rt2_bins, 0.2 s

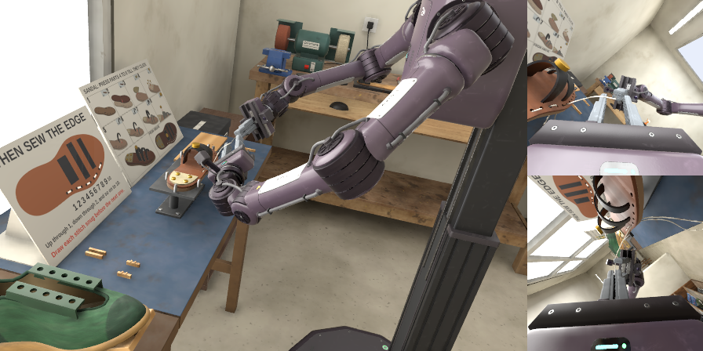R 509 -41 204, 25 95 -18, -57 0 -82, 1. L 510 14 193, 22 -95 22, -70 0 71, 29. Base. Camera 269 1064 646, 13 -89 -44, -97 -21 14

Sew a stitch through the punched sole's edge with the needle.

0 128 128 128 128 128 128 254 128 128 128 128 128 128 220 128 128 128
